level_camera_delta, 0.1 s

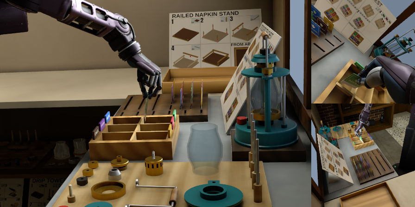R -40 318 1393, -11 99 1, 98 11 -13, 0, tips 12 33 105, 19 43 106, 6 46 105, -8 35 48, -18 34 44. Base. Camera 1263, -1 24 97, 100 6 0

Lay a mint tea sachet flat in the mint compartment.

R500498501497516499500t503510497i500498499m500497499r500500500l501499501 B500500500
